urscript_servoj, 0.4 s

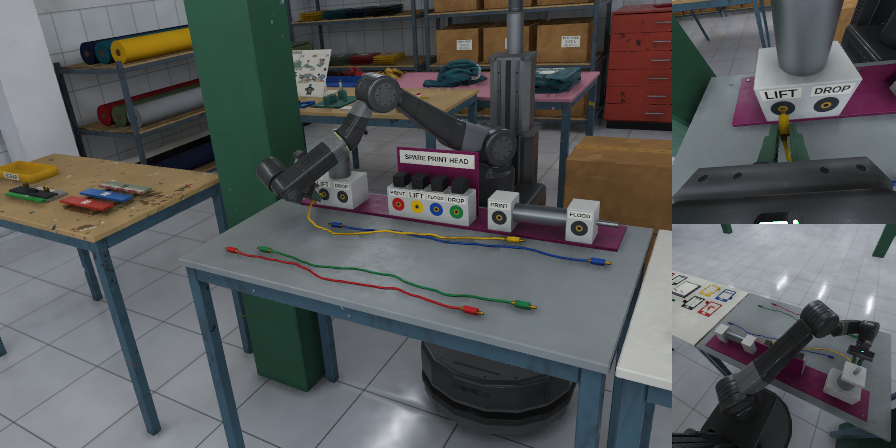R joints 35 65 51 -28 107 -32, 414 -438 58, -79 0 -62, 0 100 0, 14. Torso joints 423. Base. Camera 1736 579 684, -75 -53 -40, -54 83 -11
servoj([0.6071, 1.1424, 0.8976, -0.4886, 1.8727, -0.5587])
rq_move(222)
set_torso([0.423])
set_base([0.000, 0.000, 0.0000])

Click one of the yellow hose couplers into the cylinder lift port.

servoj([0.6179, 1.1222, 0.9411, -0.4926, 1.8484, -0.5569])
rq_move(255)
set_base([0.000, 0.000, 0.0014])
